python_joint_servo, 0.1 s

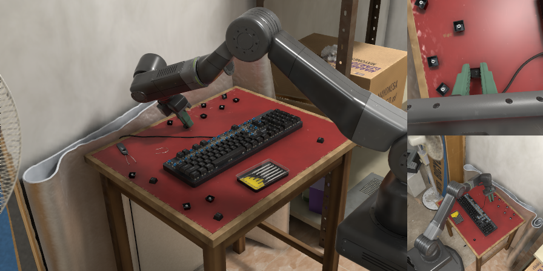R joints -18 67 44 -26 82 -58, 735 57 24, -7 -47 -88, -99 14 0, 16. Torso joints 323. Base. Camera -246 918 710, 63 -60 -49, -71 -71 -5
arm.servo_j([-0.313, 1.175, 0.773, -0.446, 1.437, -1.005])
arm.gripper.move(0.016)
torso.move(0.323)
base.move(0.000, 0.000, 0.000)

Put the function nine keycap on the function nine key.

arm.servo_j([-0.307, 1.185, 0.717, -0.411, 1.528, -0.918])
arm.gripper.move(0.013)
